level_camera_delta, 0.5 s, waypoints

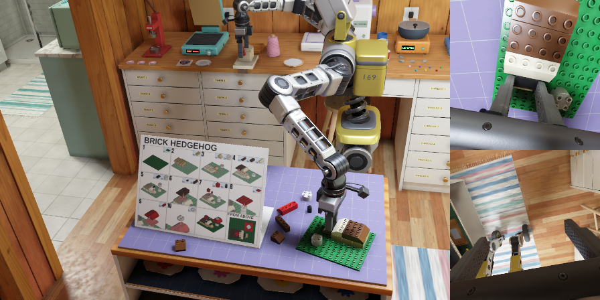R 25 790 2051, 0 100 0, 25 0 97, 110. L 245 969 1047, 0 100 1, -52 0 -86, 31. Base. Camera 1019, -4 55 84, 100 8 0

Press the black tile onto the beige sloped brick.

R500500500 L500508500500500500469 B500500500
